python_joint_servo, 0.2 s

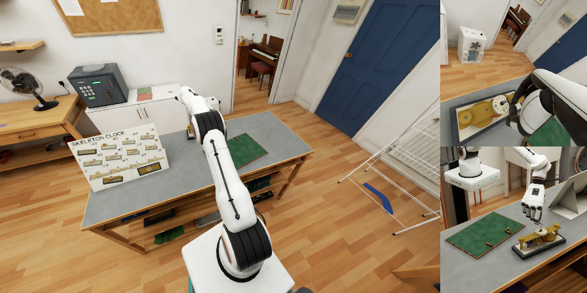R joints 10 54 52 -55 67 54, 838 -241 139, 0 0 -100, 39 -92 0, 0, tips 24 52 155, 26 77 157, 10 63 89, -14 61 80, -31 59 72. Torso joints 535. Camera 12 114 783, 60 -36 -72, -52 -86 0
arm.servo_j([0.178, 0.948, 0.907, -0.958, 1.168, 0.945])
arm.gripper.move(0.000)
arm.move_thumb(0.024, 0.052, 0.155)
arm.move_index(0.026, 0.077, 0.157)
arm.move_middle(0.010, 0.063, 0.089)
arm.move_ring(-0.014, 0.061, 0.080)
arm.move_little(-0.031, 0.059, 0.072)
torso.move(0.535)

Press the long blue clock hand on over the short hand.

arm.servo_j([0.166, 1.064, 0.706, -1.002, 1.302, 0.914])
arm.move_thumb(0.026, 0.061, 0.151)
arm.move_index(0.027, 0.069, 0.153)
arm.move_middle(0.010, 0.064, 0.090)
arm.move_little(-0.031, 0.059, 0.073)
